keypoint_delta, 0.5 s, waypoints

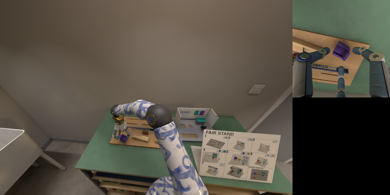R -178 664 441, 1 100 0, -92 1 40, 67, tips 0 -41 146, 36 21 147, -36 20 147. Base. Camera 1622, 0 58 81, 100 0 0

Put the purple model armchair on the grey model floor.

R504550499502501498495500503t500500501i500500500m500500500 B500500500
